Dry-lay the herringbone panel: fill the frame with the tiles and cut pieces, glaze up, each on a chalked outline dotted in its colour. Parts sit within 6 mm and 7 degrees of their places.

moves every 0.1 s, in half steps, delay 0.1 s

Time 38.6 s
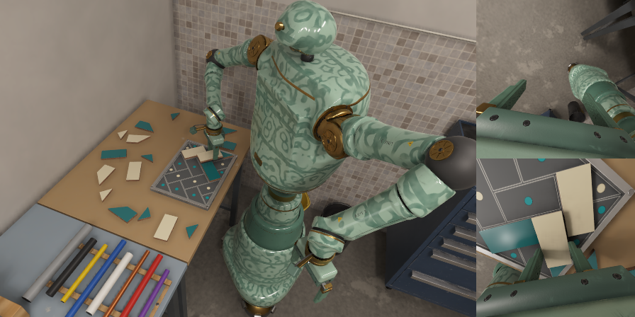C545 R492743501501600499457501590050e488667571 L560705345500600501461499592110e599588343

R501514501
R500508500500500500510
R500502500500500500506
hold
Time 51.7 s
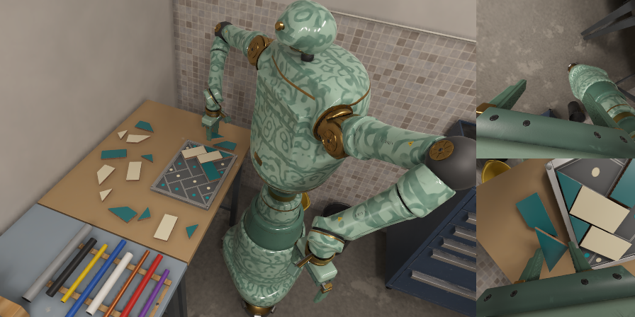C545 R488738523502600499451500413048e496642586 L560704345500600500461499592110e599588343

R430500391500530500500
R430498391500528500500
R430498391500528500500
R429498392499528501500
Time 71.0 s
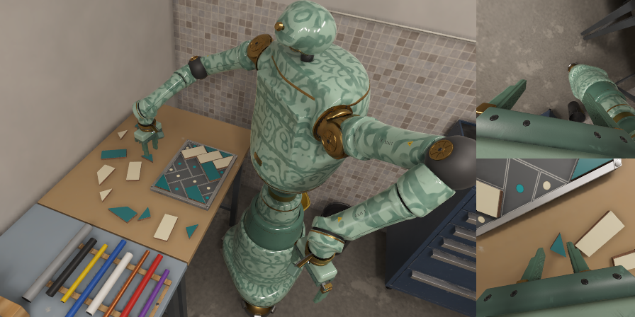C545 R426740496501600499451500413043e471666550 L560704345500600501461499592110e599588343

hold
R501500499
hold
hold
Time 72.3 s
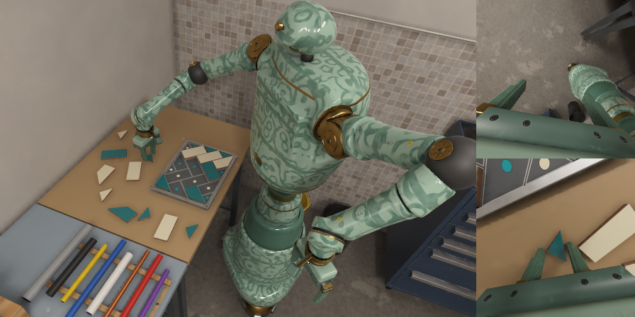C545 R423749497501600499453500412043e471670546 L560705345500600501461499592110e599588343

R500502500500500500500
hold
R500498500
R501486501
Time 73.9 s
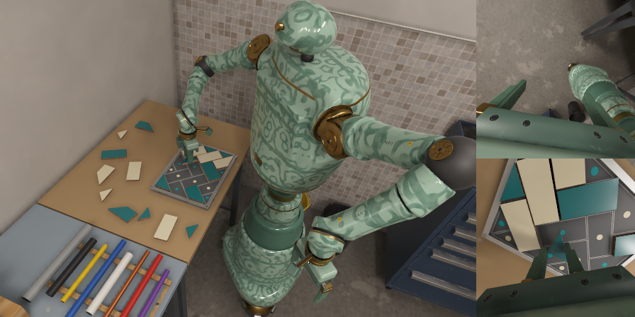C545 R470739487500600500552500415033e477668558 L560705345500600501461499592110e599588343

R617502474500426500500
R607500478500432500500
R592502480501442499500
R568512485500458497500
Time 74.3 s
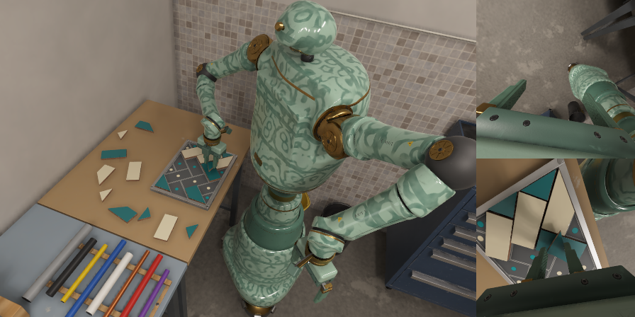C545 R493739482500600499587500451033e479674554 L561705345500600501461499592110e599588343

R545520491500472497500
R523516497500486500500
hold
hold
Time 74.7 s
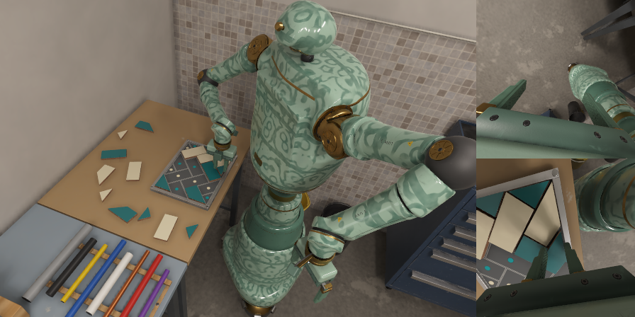C545 R501742480500600499594500467033e481679550 L560705345500600501461499592110e599588343

hold
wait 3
R501500501501500504500
R503500503502500507500
R503500503504500510500
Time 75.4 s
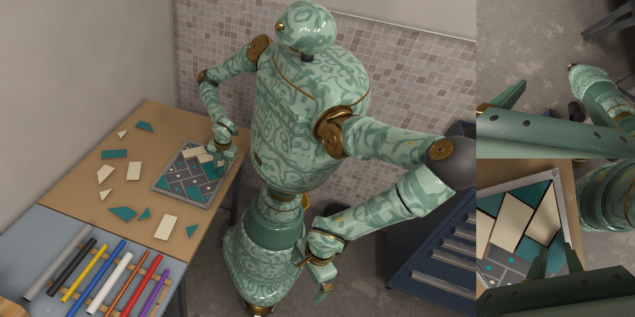C545 R501742480499600500594501467033e481679550 L560705345500600501461499592110e599588343

R503500503504500513500
R503498503504500513500
R503498503503500508500
hold
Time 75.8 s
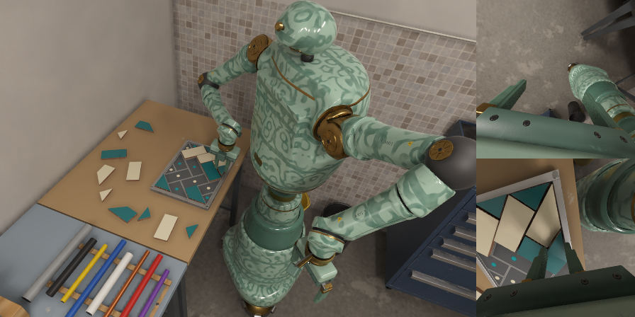C545 R502742480491600503594510467033e482681547 L560705345500600501461499592110e599588343

hold
R500510500
R500518500
R500516500
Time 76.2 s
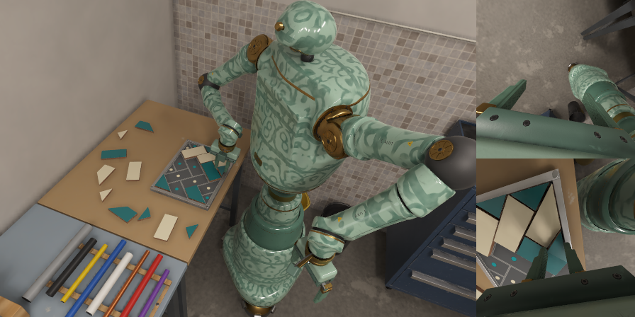C545 R502743480490599503594511467033e482682547 L560705345500600501461499592110e599588343

R500506500500500500510
R500502500500500500506
hold
hold
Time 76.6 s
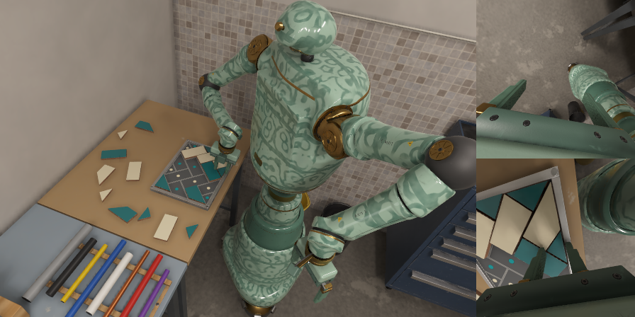C545 R502745480490599503594511467039e483682547 L560705345500600501461499592110e599588343

R500498500
R500484500
R500470500500502500520
R493466499499516501500
R484472499500532500500
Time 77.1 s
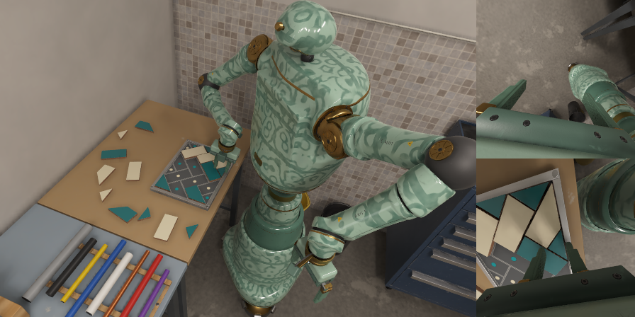C545 R502742480490599503594510467052e482681547 L560705345500600501461499592110e599588343

R476482499500550500500
R469494498499564499500
R463500498497576500500
R460500498497582500500
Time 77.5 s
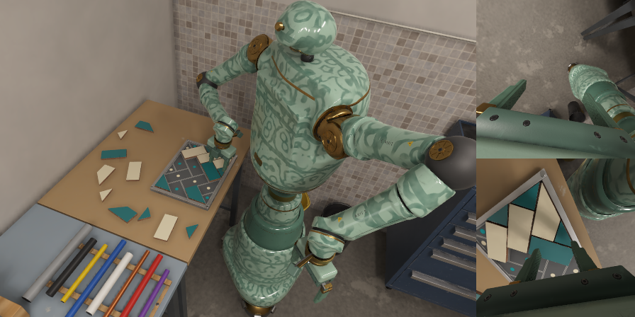C545 R497738480492600506578510438059e480680546 L560705345500600501461499592110e599588343

R459498496497584500500
R459498496497584500500e499498501
R459500496499584501500e499498501
R459500496499584501500e497496500
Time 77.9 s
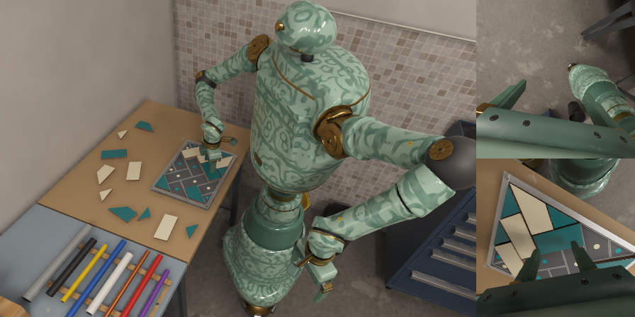C545 R489738479497600508529508405059e479679547 L560705345500600501461499592110e599588343

R460498495499584501500
R460498495497584500500
R459498494497584503500
R457498495497584503500
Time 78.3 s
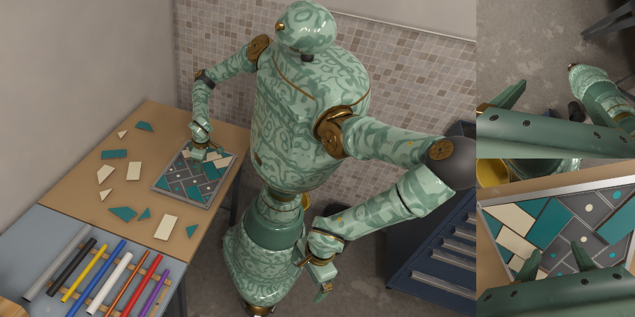C545 R480738478502600508469508405059e478678547 L560705345500600501461499592110e599588343

R460500495497584503500
R457500495497584503500
R457500495499584501500
R459498494499582501500e499502496
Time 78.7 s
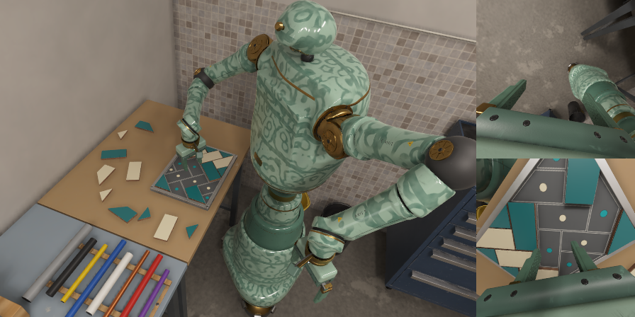C545 R471738477504600504420506440059e477676547 L560705345500600501461499592110e599588343

R460498495500582503500
R459500496499584504500
R456498494499586504500
R457498495500584503500
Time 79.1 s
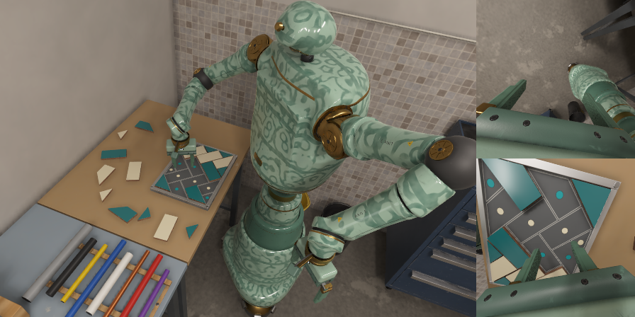C545 R462738476505600501400505497059e476676546 L560705345500600501461499592110e599588343

R457498495500582503500
R457498495500584503500
R457500495500584503500
R457500495500584503500
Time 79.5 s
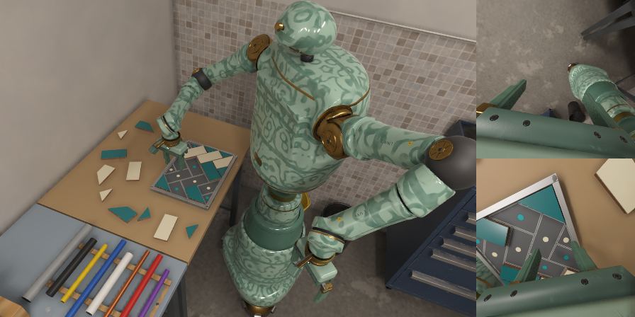C545 R453738475504600499416504554059e475675544 L560705345500600501461499592110e599588343

R457498495501584501500
R457496495501584501500
R457498495501584501500e497502480
R456498497500584503500
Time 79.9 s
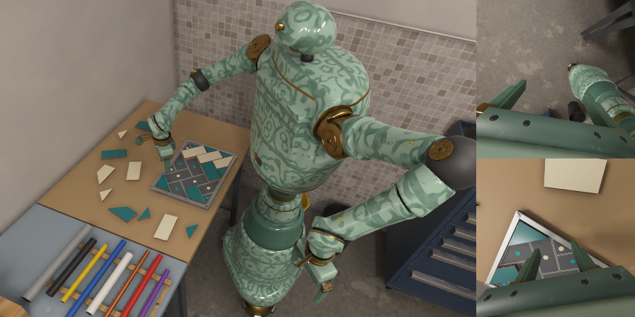C545 R444738474503600498462503593059e473675541 L560705345500600501461499592110e599588343

R459496496501584501500
R457496495501584501500
R457496495501584501500
R459496496501584501500
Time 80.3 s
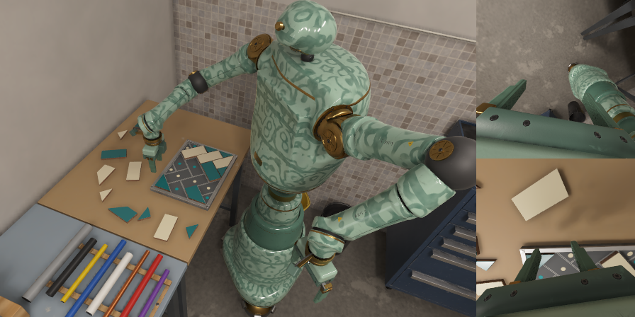C545 R435738474502600499522501598059e471675536 L560705345500600501461499592110e599588343

R463496498501576501500
R467498496500566500500
R474498498500548500500
R484498499500532500500
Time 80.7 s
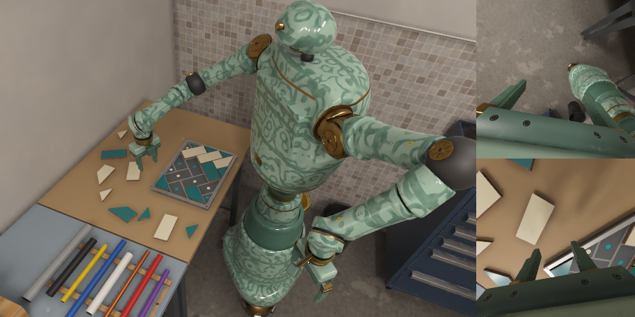C545 R427737473501600499570500572059e469673531 L560705345500600501461499592110e599588343

R494498500500516500500
R497498500
hold
hold
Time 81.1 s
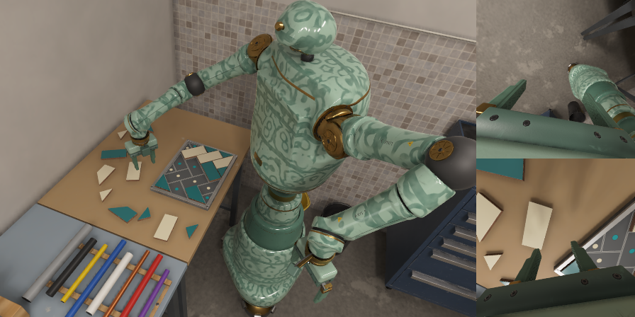C545 R425737473502600499580499560059e469673530 L560705345500600501461499592110e599588343

B500500501
B502499509
B506496524
B510493542
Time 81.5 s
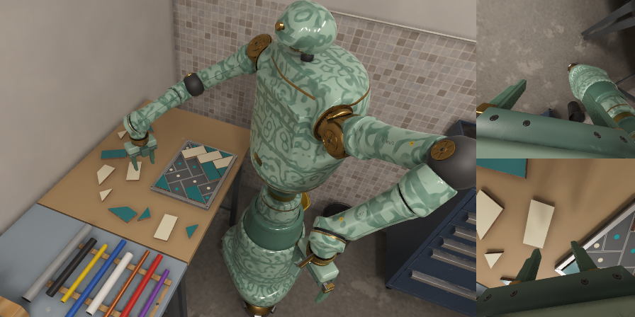C545 R424737470502600499579499562059e468673529 L562704345500600500460499591110e600588343

B514491556
R500500500 B516491565
B517490569
B517490568
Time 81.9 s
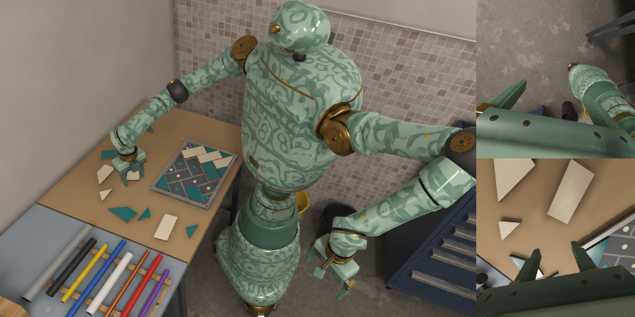C545 R419737448502600499567499574059e454673514 L575704347500600500445499584110e612588351

B516491562
B512493550
B508495534
R501498501499500501500 B504497517
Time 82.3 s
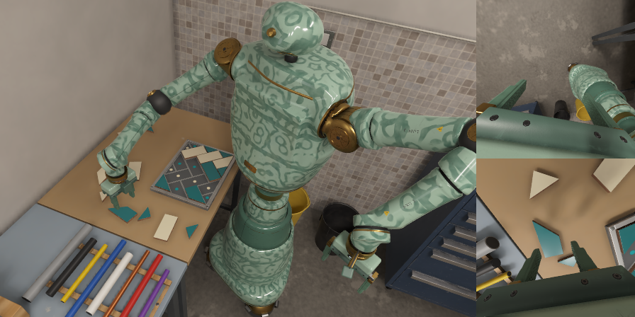C545 R417737424502600500554499584059e440673494 L588705350499600500432499573110e624588361

hold
hold
hold
hold
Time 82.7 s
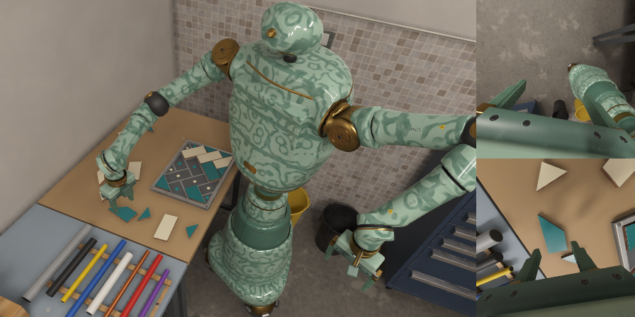C545 R417737422502600499553500585059e438673491 L589704351499600500431499572110e626588363

R500502500
R499506501
R499518504500502500500
R499528504500502503500
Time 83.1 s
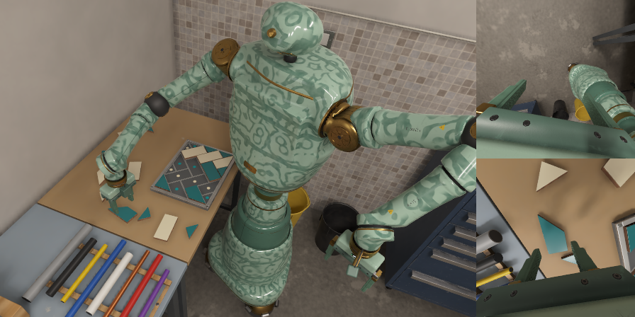C545 R417738422502600499553500585059e438673491 L589705351499600500431499572110e626588363

R500530503
R499526501
R499522501500502500500
R500520500
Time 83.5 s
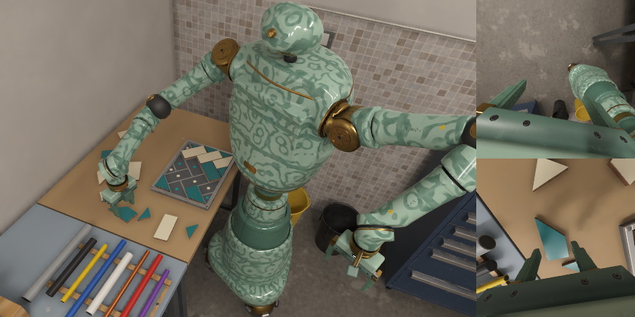C545 R417744423500600499554500584059e440675490 L589705351499600500431499572110e626588363

R500520500
R500520500
R501516501
R501508501500500500480
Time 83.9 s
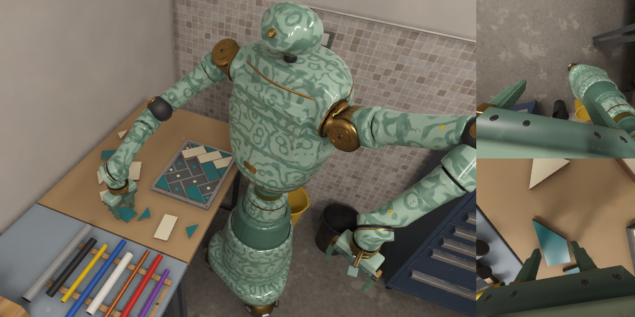C545 R417749422501600500554500584059e441677489 L589705351499600500431499572110e626588363

R499502501
hold
R500500500
R500498500
R500484500
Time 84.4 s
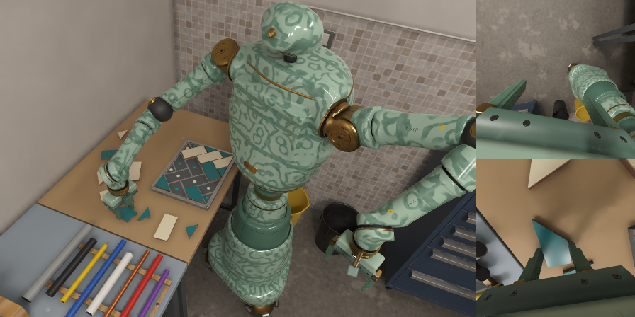C545 R417749423501600500554500584049e441677489 L589705351499600500431499572110e626588363

R501468501500496500500
R510456507500484500500
R520456514500468500500
R530466524500450500500
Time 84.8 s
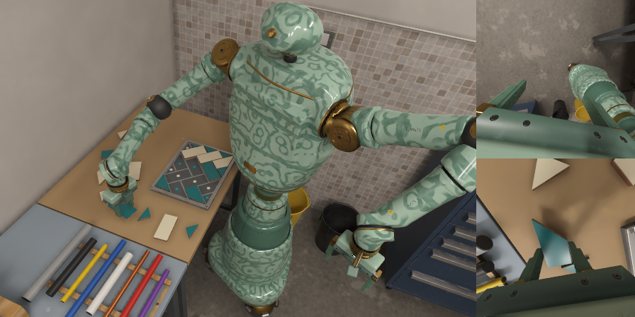C545 R417744423500600499550500586049e440676491 L589705351499600500431499572110e626588363

R537480530501434499500
R544492535501424499500
R546496536503416500500
R549500539503414500500
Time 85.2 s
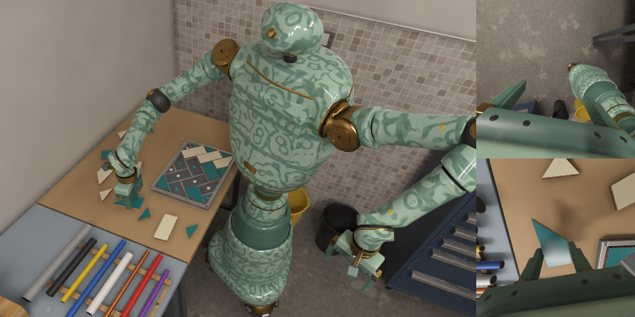C545 R425739429500600499509501600049e438675500 L589705351499600500431499572110e626588363

R549500539501414499500
R549502539501416499500
R549500536501416499500
R549500536501414499500
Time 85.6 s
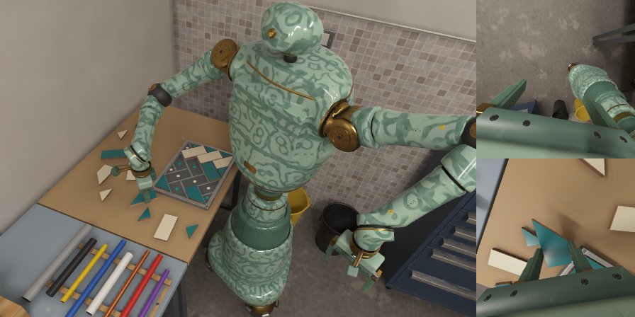C545 R435739436500600500449500586049e438675509 L589705351499600500431499572110e626588363

R549500536500414500500
R547500537500414500500
R547500537501416499500
R549500539501414499500
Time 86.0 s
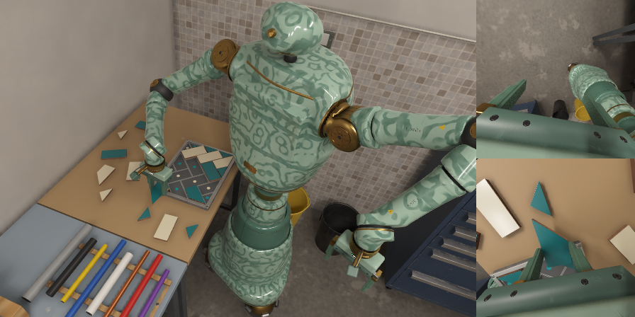C545 R445739444500600499409500541049e439674516 L589705351499600500431499572110e626588363

R546500536501416499500
R543500533501424499500
R539502529500434500500
R529510522500452500500
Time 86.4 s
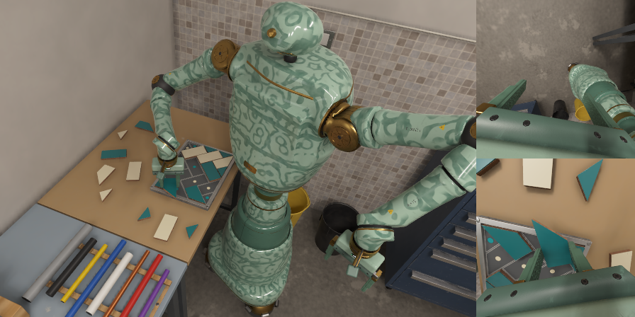C545 R455739451501600499402500482049e439673522 L589705351499600500431499572110e626588363

R519520515500468500500
R509516506500484500500
R503506503500494500500
hold
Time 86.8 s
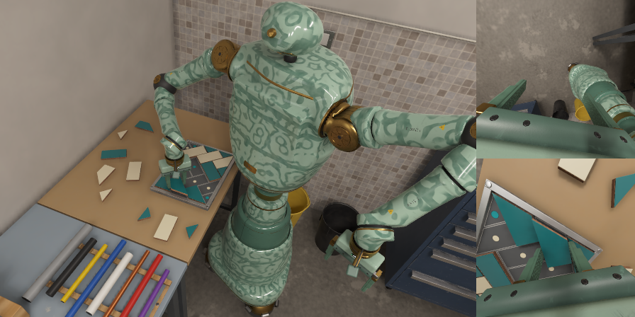C545 R459742454501600499410500457049e440673524 L589705351499600500431499572110e626588363

hold
hold
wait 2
R501498499500500503500
R501498499499500507500
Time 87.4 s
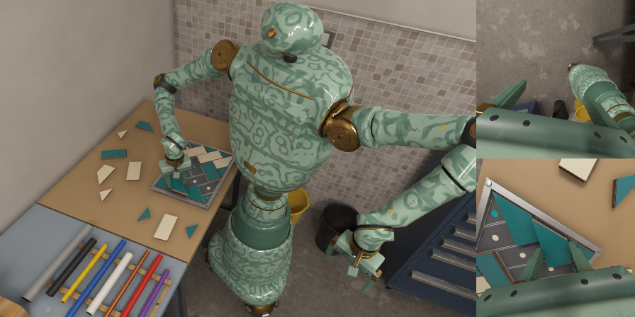C545 R459742455500600499410500457049e440673524 L589705351499600500431499572110e626588363

R499498499496500513500
R500500500495500514500
R500500500497500511500
R500498500499500507500
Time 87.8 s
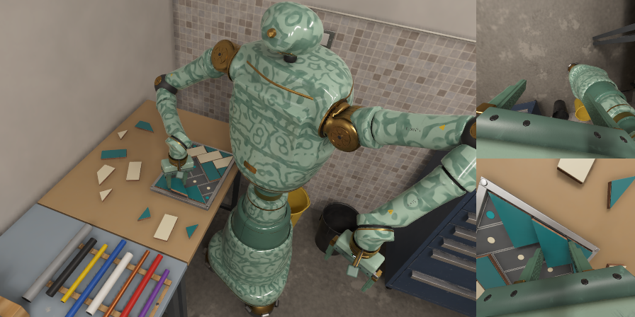C545 R459742454492600497410491457049e441674524 L589705351499600500431499572110e626588363

R500500500499500504500
R500506500
R500514500
R501518501
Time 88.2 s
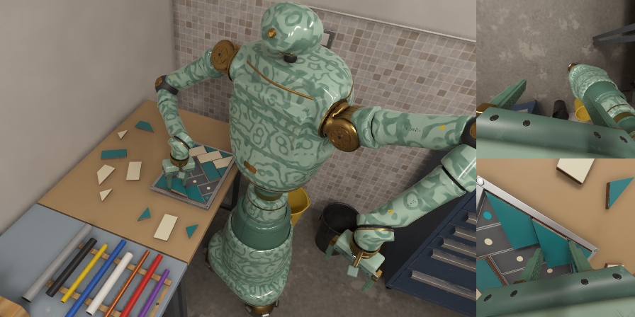C545 R459743454489599496410489457049e442675524 L589705351499600500431499572110e626588363

R501514501
R500508500500500500510
R499504501501500501506
hold
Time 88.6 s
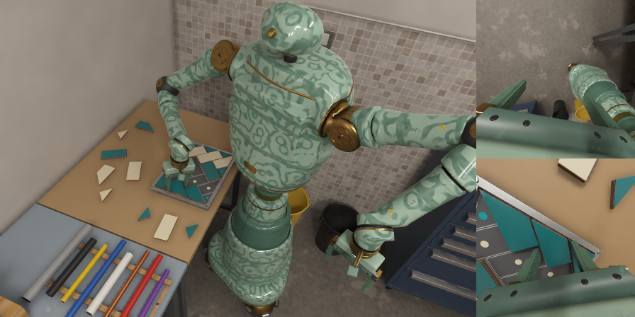C545 R459745454490599496410489457059e443676524 L589705351499600500431499572110e626588363

R500498500500500500500
R500496500
R500484500
R497470503500502500504
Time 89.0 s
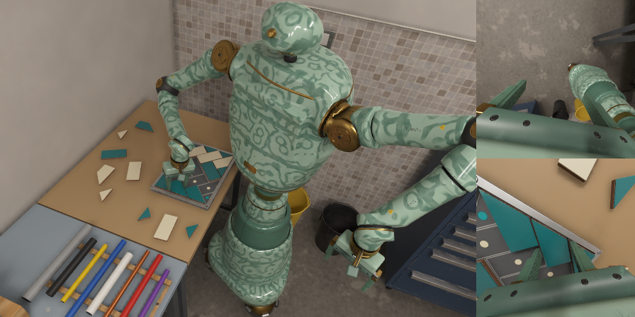C545 R459745454489599496410489457056e443676524 L589705351499600500431499572110e626588363

R489464520500514500500
R475470543501528499500
R460482570500546497500
R448492591500558497500
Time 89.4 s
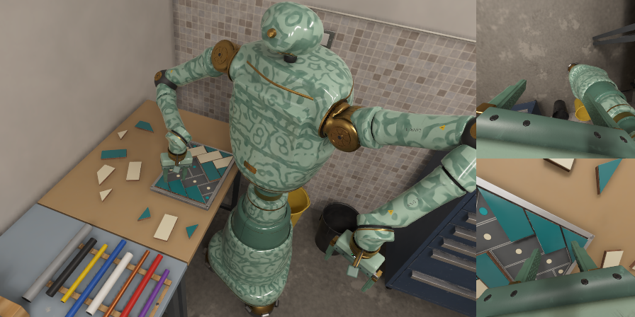C545 R456739460490599498405489470060e441671528 L589705351499600500431499572110e626588363

R438498607500570497500
R434500612500574497500
R433498613500576497500
R433498613499576496500
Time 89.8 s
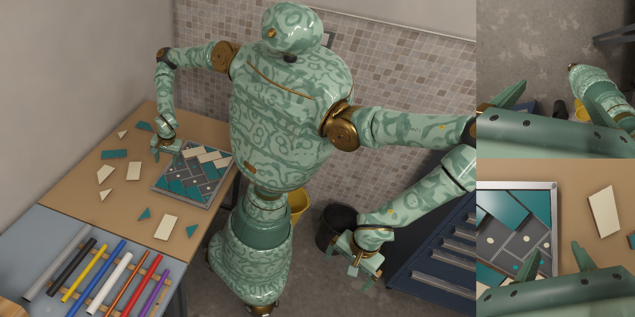C545 R443738482492600503402492519060e441656545 L589705351499600500431499572110e626588363

R434498614497576497500
R433498613497576497500
R433496613497576497500
R433496613497576497500
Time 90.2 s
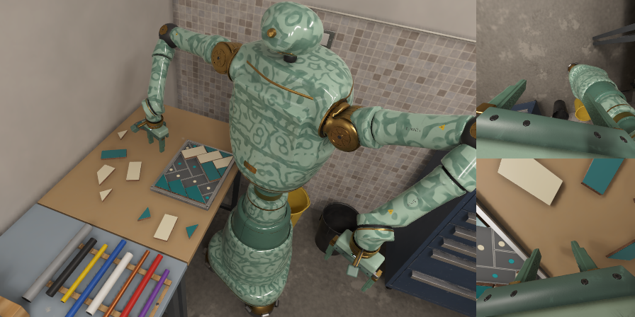C545 R429738506497600505427495568060e443637555 L589705351499600500431499572110e626588363

R434498612496574499500
R434498612497576500500
R434498612497576500500
R434498609494574500500
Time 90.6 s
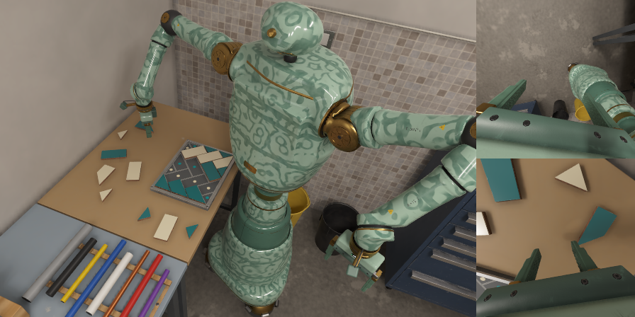C545 R416738529501600503474497597060e445625558 L589705351499600500431499572110e626588363

R440502600496568501500
R448506586496558501500
R463516561497542500500
R475522540499528501500
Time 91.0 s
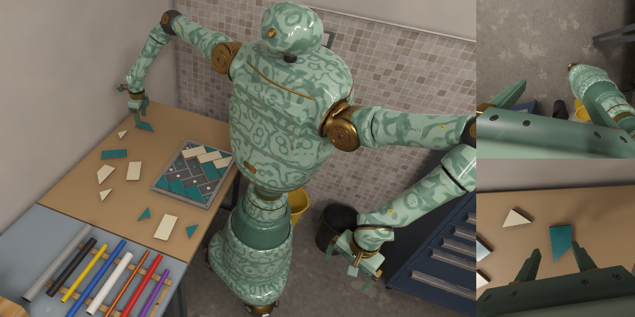C545 R404739549501600500520500598060e446625558 L589705351499600500431499572110e626588363

R489516520500514500500
hold
R500500500
hold
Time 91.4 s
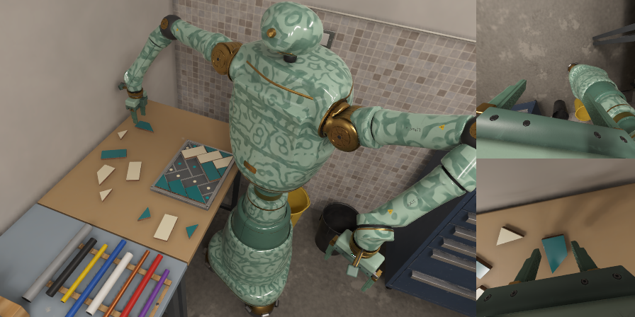C545 R402742553502600499529500596060e445629558 L589704351499600500431499572110e626588363

hold
hold
hold
R500518497
R499534496
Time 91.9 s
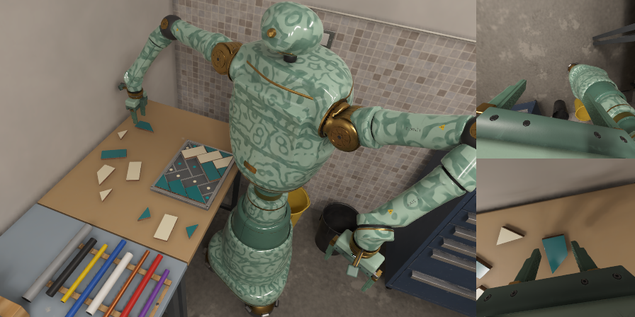C545 R402743553501600499529500596060e445629558 L589705351499600500431499572110e626588363

R499538496
R499526499501500501500
R500516500
R500508500500500500480
